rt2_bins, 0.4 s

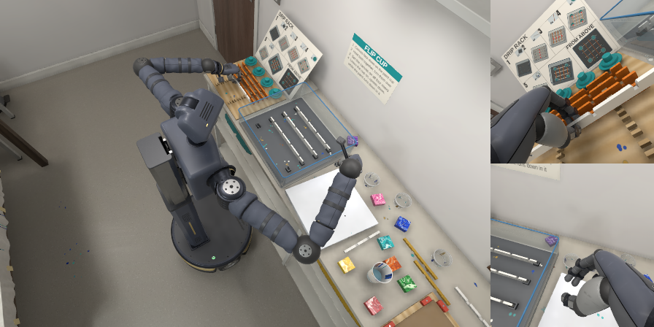R 535 -309 218, -6 45 -89, 99 -11 -12, 18, tips 15 30 124, 23 63 126, 6 63 126, -10 40 66, -21 39 60. L 458 448 69, 26 -1 -97, -97 3 -26, 2, tips 15 -38 124, 23 -55 125, 7 -55 125, -10 -41 58, -21 -40 52. Base. Camera -105 -642 1274, 24 43 -87, 87 -50 0

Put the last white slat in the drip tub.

0 128 128 128 128 128 128 207 128 128 128 128 128 128 128 128 128 128 128 128 128 128 128 144 98 188 128 129 128 255 128 128 128 128 128 128 128 128 128 128 127 127 128 127 127 128 128 128
